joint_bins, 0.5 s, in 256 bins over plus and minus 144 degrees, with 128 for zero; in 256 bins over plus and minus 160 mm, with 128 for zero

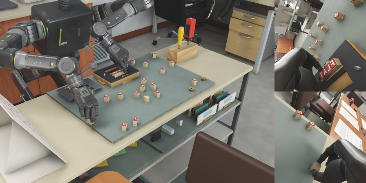R joints 114 51 -98 89 70 -61 46, 664 -286 38, 0 0 -100, 100 -3 0, 8, tips 15 29 125, 16 62 126, 7 43 74, -10 40 66, -22 39 59. L joints 132 14 -107 116 75 -95 92, 477 55 67, 0 39 -92, -100 0 0, 9, tips 15 -31 124, 15 -64 125, 7 -45 63, -10 -42 56, -22 -42 51. Torso joints 125. Base. Camera 1498 -897 793, -59 62 -52, 70 71 4

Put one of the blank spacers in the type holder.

130 128 129 128 130 125 127 0 129 140 123 129 116 124 128 128 126 128 128 126 129 128 126 130 129 130 127 130 127 125 38 128 131 128 128 126 128 128 130 134 128 129 131 128 129 133 128 128 128 128
